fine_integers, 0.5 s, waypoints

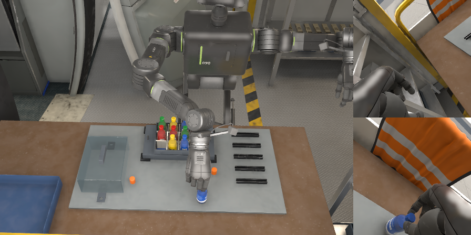R 716 -66 111, 5 1 -100, 100 -1 5, 1, tips 16 35 124, 16 60 125, 6 44 71, -10 40 63, -21 40 57. L 402 432 211, 6 0 -100, -100 1 -6, 20, tips 15 -22 124, 15 -72 126, 7 -43 74, -10 -40 66, -21 -39 59. Base. Camera 1336 -132 1087, -69 -2 -73, -3 100 0
71577,-6628,11101,22052,21892,651,120,1552,3548,12374,1594,5981,12481,638,4355,7066,-976,4026,6262,-2097,3983,5651,40233,43169,21098,-21861,21990,-684,2037,1544,-2222,12412,1539,-7185,12571,657,-4333,7367,-975,-4044,6594,-2103,-3941,5941,0,0,0

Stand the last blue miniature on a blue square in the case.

64452,-11941,16786,23925,19728,614,0,1646,4818,11991,1778,4800,12076,645,4363,6570,-967,4015,5782,-2082,3964,5325,40175,43154,21131,-21851,21978,-698,2031,1543,-2233,12413,1592,-7184,12493,653,-4355,7354,-980,-4044,6535,-2167,-3943,5893,13,9,-1
